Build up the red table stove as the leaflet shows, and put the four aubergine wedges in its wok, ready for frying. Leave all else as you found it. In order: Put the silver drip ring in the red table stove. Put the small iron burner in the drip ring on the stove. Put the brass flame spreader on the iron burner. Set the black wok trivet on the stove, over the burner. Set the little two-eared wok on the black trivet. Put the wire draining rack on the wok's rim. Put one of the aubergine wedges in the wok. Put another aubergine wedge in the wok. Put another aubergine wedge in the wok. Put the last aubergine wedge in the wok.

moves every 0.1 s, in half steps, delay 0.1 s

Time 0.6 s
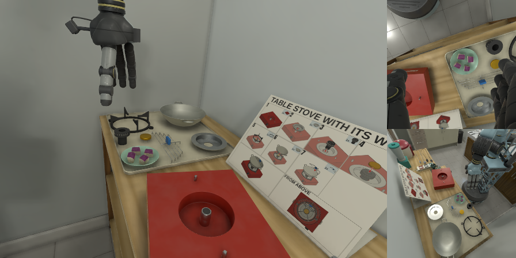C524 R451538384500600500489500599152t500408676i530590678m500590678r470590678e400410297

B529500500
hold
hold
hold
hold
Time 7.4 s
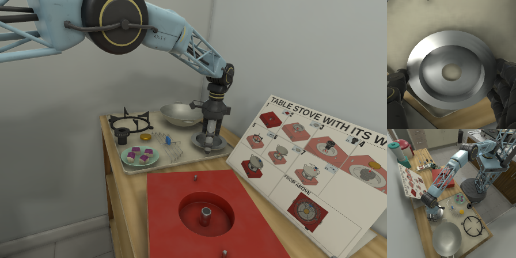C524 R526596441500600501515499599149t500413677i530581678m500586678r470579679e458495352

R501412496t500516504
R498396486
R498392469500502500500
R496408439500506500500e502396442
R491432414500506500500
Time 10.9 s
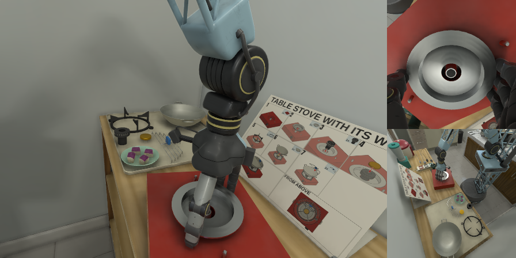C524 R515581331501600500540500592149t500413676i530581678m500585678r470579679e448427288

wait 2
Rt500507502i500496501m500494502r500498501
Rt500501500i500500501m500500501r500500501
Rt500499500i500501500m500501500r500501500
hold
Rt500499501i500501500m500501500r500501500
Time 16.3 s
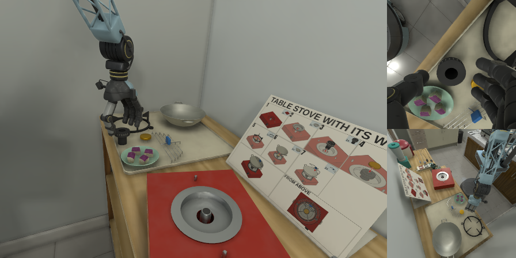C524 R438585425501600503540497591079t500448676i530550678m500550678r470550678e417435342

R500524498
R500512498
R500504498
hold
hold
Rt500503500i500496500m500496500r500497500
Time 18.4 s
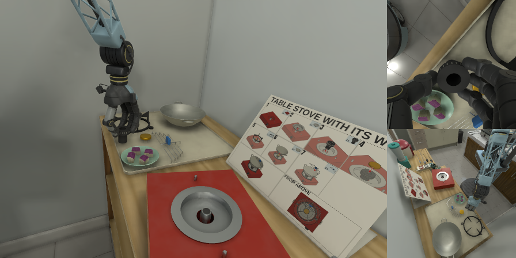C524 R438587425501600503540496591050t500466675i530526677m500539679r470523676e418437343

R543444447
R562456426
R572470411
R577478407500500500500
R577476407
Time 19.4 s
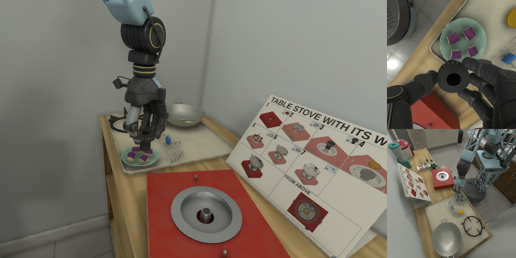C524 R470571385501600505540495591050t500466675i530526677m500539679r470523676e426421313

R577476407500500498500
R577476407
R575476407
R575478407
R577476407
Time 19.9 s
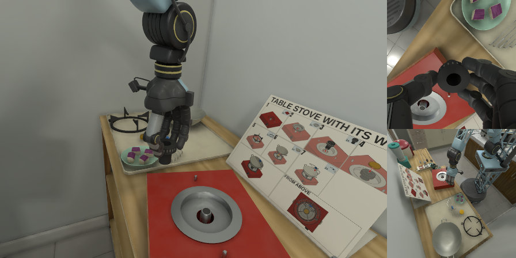C524 R488565362502600506540494591050t500466675i530526677m500539679r470523676e429417298

R577476407
R577476407
R575478409502500500500
R570486414
R561504423
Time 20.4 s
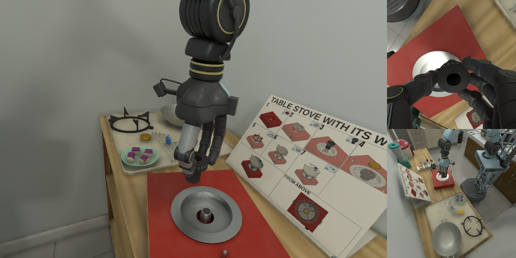C524 R507560339502600507540493591050t500466675i530526677m500539679r470523676e433417285

R543522447
R522530475
R505524493
R498512500t500522494m500478495
hold
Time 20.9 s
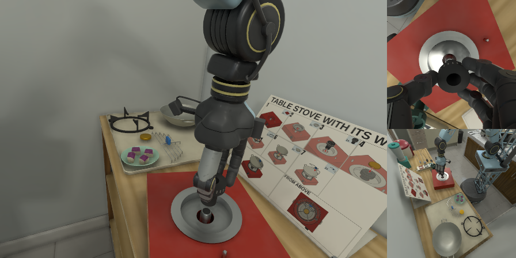C524 R514565330502600507540493591050t500466675i530526677m500539679r470523676e439420280

hold
R501510496500500498500
R501522494
R499532492
R499534496
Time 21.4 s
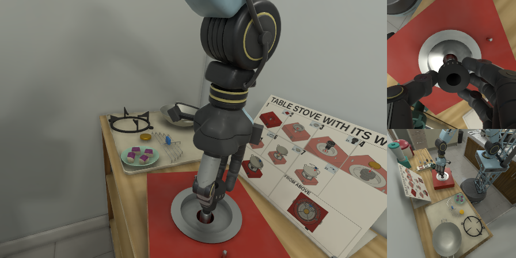C524 R515568329503600507540493591050t500466676i530526677m500539679r470523676e440420281

R498536498
R500534500
R500532500
R500528500
R500524498
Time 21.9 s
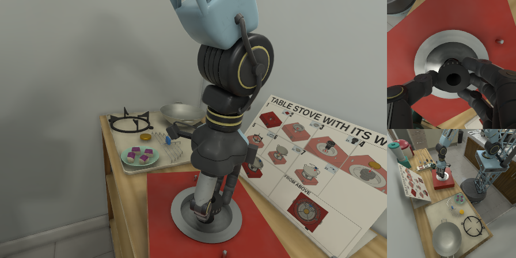C524 R514577329502600507540493591050t500466676i530526677m500539679r470523676e445424282

R500518498
hold
hold
R500500500
hold
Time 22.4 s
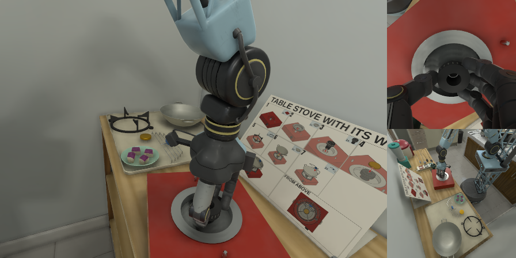C524 R514580329503600507540493591050t500466676i530526677m500539679r470523676e447426283

hold
R500502500t500511497i500495499m500488498r500497499
Rt500501500i500499500m500499500r500499500
Rt500499500i500501500m500501500r500501500
hold
Rt500499500i500501500m500501500r500502500
Rt500499500i500501500
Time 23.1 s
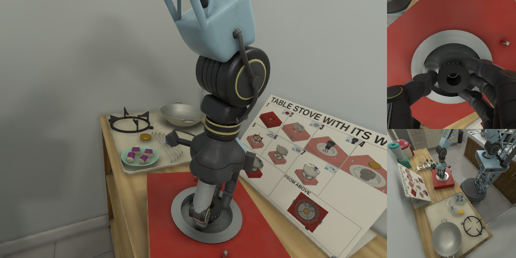C524 R515580329503600507540493591054t500464676i530528677m500542679r470524676e447426283

Rt500495500i500505500m500504500r500506500
Rt500491500i500514500m500507499r500516501
Ri500516500m500506499r500518501
Rt500495500i500509500m500502499r500512501
Rt500499500i500503501m500499500r500504501
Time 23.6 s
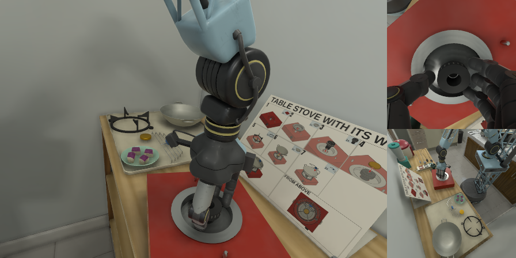C524 R514581329503600507540493591066t500458676i530539677m500547678r470537677e447426283

Ri500499501m500497500
R500490500m500497500
R500476500m500497500
R495454505500506500500m500497500
R490436517500514500500m500497500
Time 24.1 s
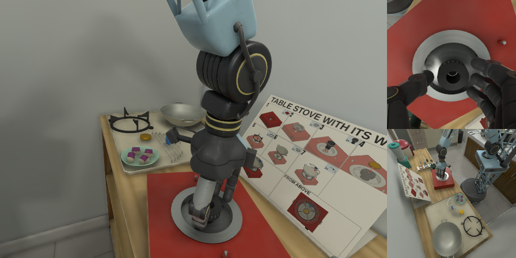C524 R514578329503600507540493591065t500456676i530541678m500544678r470541678e446425282

R479442540500526500500
R465470564500542502500
R457498583500556502500
R454508591498560502500
R454508591498560502500
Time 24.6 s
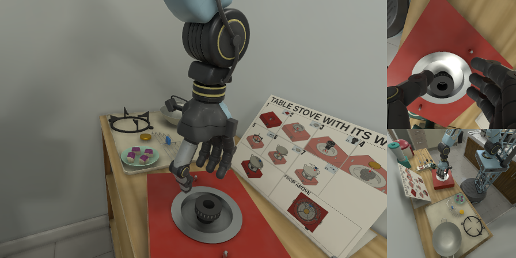C524 R507569343504600505568493573063t500456676i530541678m500542678r470541678e437420290

R454508589500560502500
R454508587500562502500
R454506587500560500500
R454506589500560500500
R454508589500560500500
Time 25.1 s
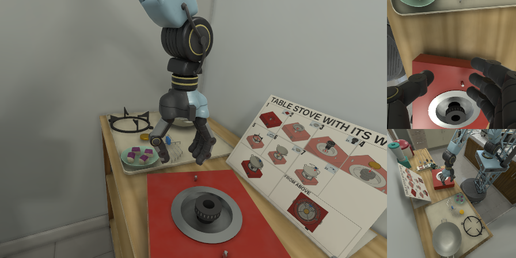C524 R496571365505600502596495529063t500456676i530541678m500542678r470541678e430422309

R454508589500560502500
R454508589502560500500
R454508587502560500500
R454506587502560500500
R454508589502560502500
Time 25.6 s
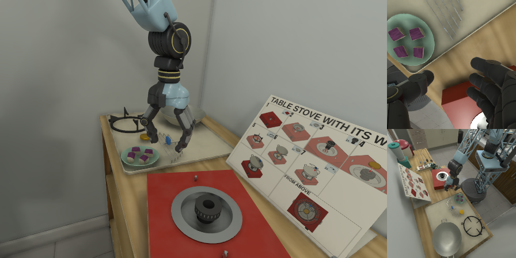C524 R485573387504600500597496477063t500456676i530541678m500542678r470541678e421426326

R454508589502560502500
R454508589502560500500
R454506587502560500500
R454508587502560500500
R454508587502560500500
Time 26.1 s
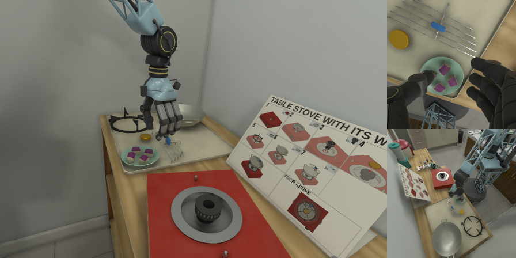C524 R473575409503600499572497431063t500456676i530541678m500542678r470541678e412433343

R454508589504560501500
R454508587504560501500
R457506581502556500500
R460506575502550502500
R468506560502542502500
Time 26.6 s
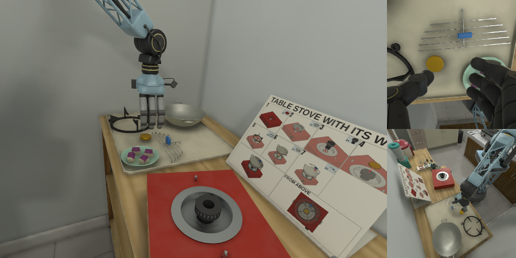C524 R463577431502600499529499404063t500456676i530541678m500542678r470541678e401442357

R478504542502530500500
R487502522502516500500
R494500511502506500500
hold
hold
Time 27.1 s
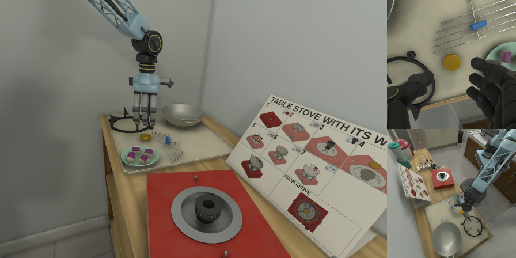C524 R458578439501600500510500401063t500456676i530541678m500542678r470541678e397447362

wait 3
R500498498
hold
hold
R500500498
hold
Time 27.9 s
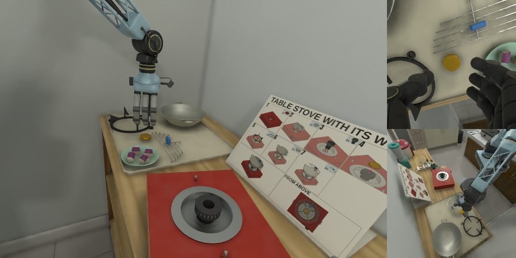C524 R459578439501600500511500401063t500456676i530541678m500542678r470541678e397447362

hold
R498514498
R497532496
R495556495
R496568497
R498570498
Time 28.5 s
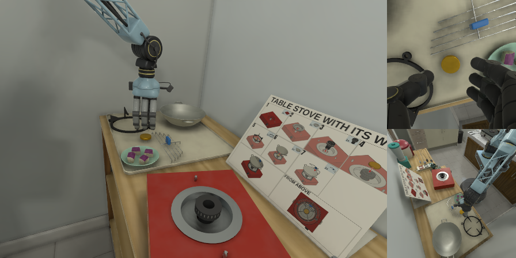C524 R458584438500600500511500401063t500456676i530541678m500542678r470541678e398449364

R500562498
R500544498
R500530500
R500514500
hold
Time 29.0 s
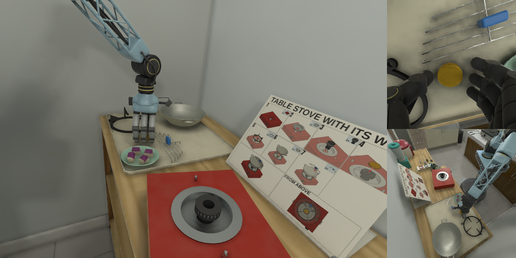C524 R458598438500600500511500401063t500456676i530541678m500542678r470541678e400456368

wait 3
Rt500502500i500498500m500498500r500498500
Rt500505500i500495500m500495500r500495500
Rt500508500i500491500m500491500r500491500
Rt500511500i500489500m500489500r500489500
Rt500512500i500488500m500488500r500488500
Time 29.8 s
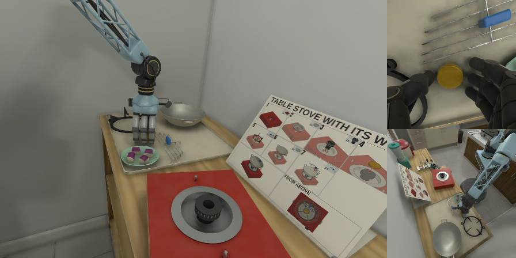C524 R458598438501600500511500401055t500460676i530537678m500538678r470537678e400457368

Rt500512500i500489500m500489500r500489500
Rt500501499i500501499m500499499r500501499
Rt500503498i500503499m500497498r500503499
R500498498t500504498i500503499m500495498r500503499
R500484498
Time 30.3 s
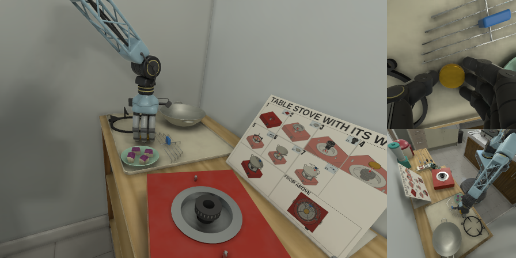C524 R458598438501600500511500401044t500466676i530528678m500533679r470528678e400457368

R503466496t500506499i500497500m500493499r500497500
R511448479
R524440457i500498500r500498500
R540448427t500506499i500499500m500492498r500499500
R551460406i500499500m500491498r500499500
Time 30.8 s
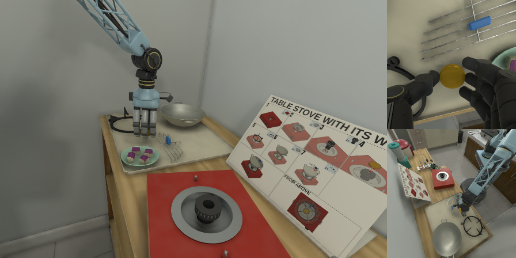C524 R460590434501600500511500401043t500467676i530526677m500534679r470526677e400450364

R556470394
R556470394
R556472396
R556472396
R558472395
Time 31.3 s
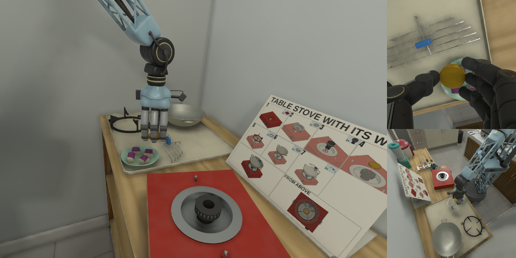C524 R473581409501600501511501401043t500468676i530525677m500534679r470525677e406438350

R558470395
R556472394
R556472394
R556472394
R556472394
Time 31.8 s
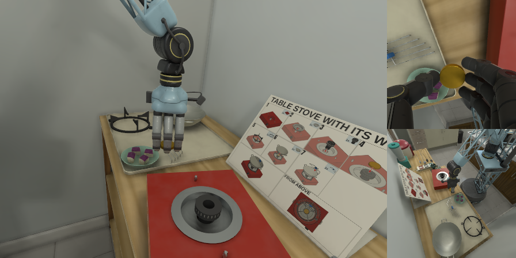C524 R487575383501600501511501401043t500468676i530525677m500534679r470525677e413429337

R556472396
R556472396
R556472394
R556472394
R558470397
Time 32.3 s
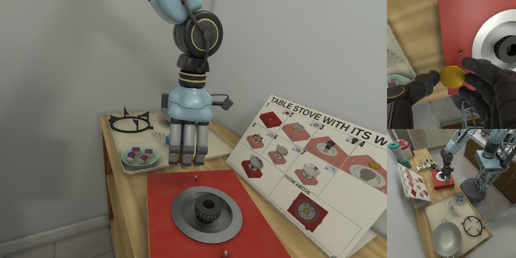C524 R501568357500600500511500401043t500468676i530525677m500534679r470525677e419423324

R556476398
R550490408
R540508425
R524524455
R511530481
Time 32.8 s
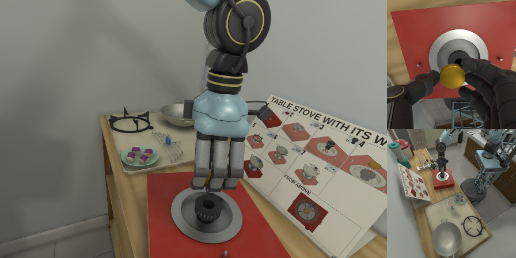C524 R513565333500600501511501401043t500468676i530525677m500534679r470525677e426422314

R501520496
R500508500
hold
hold
hold
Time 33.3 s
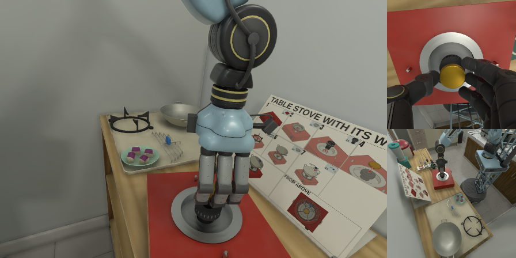C524 R515569330500600500511500401043t500468676i530525677m500534679r470525677e429424314

hold
hold
R498498500
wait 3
R500510500
R500522500
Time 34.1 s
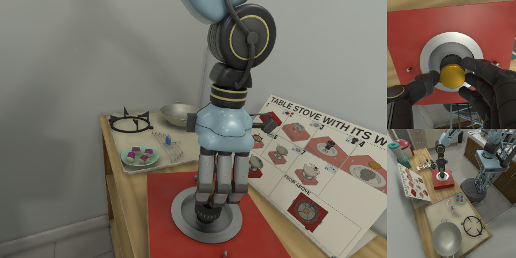C524 R515569330501600500511500401043t500468676i530525677m500534679r470525677e429423314

R498530500
R498530500
R498524498
R500518498
R500510500
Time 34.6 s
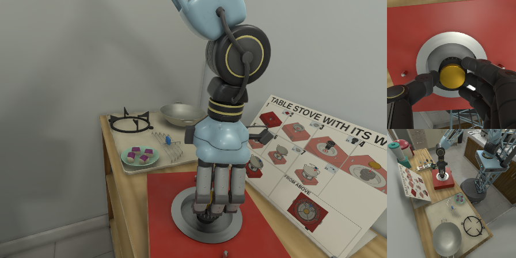C524 R514575330500600500511500401043t500468676i530525677m500534679r470525677e432426316

hold
hold
hold
Rt500503499m500496499
Rt500501500m500500501
Rt500499500i500501500m500501500r500501500
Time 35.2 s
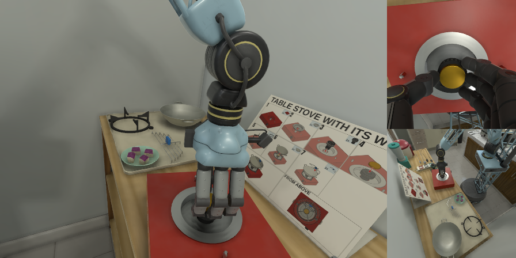C524 R514576330501600500511500401043t500467676i530525677m500534679r470525677e433427316

hold
Rt500498500i500502500m500500499r500502500
Rt500498500i500502500m500501500r500502500
Rt500494500i500506500m500505500r500506500
Rt500492500i500511501m500509500r500511501
Ri500511501m500507500r500511501
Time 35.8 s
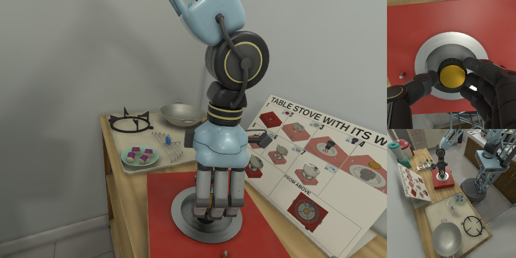C524 R514576330501600500511500401051t500463676i530530677m500538679r470530677e433427316

Rt500496500m500502500
Rm500498500
Rm500497500
R500490500
R500476500
R495454507
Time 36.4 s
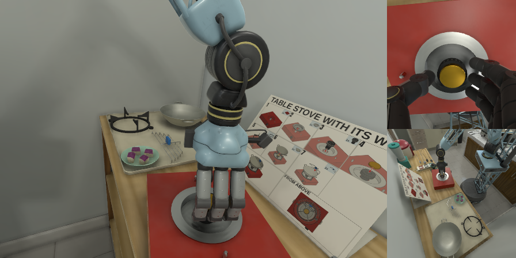C524 R514576330501600500511500401059t500459676i530539678m500541679r470539678e432426316

R489436521500498498500
R476442547501494496500
R461470580501492492500
R450500604501490490500
R445510612501490490500
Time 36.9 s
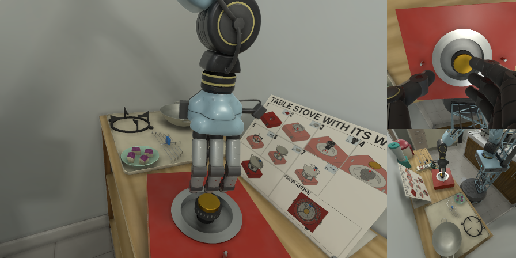C524 R510565339504600501514500401058t500459676i530539678m500540679r470539678e423421315

R445510610503490490500
R447510610504490488500
R447510612504490488500
R445510612504490488500
R445508608504490488500
